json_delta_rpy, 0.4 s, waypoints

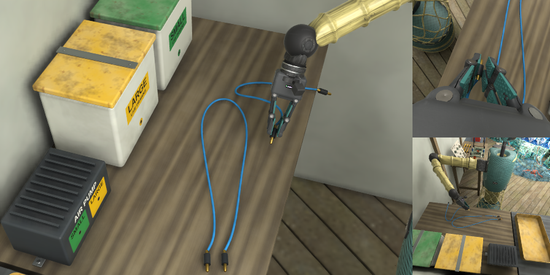R 566 -252 877, 1 54 -84, 96 22 16, 14. Base. Camera 302 726 1933, 29 -61 -74, -90 -43 0

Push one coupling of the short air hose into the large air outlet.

{"arm": {"position": {"x": 11.2, "y": 49.6, "z": 0.9}, "rotation": {"roll": 0.4, "pitch": 0.4, "yaw": -18.0}, "grip": 0.00}, "base": {"forward": -0.1, "left": 0.0, "turn_left": 0.0}}
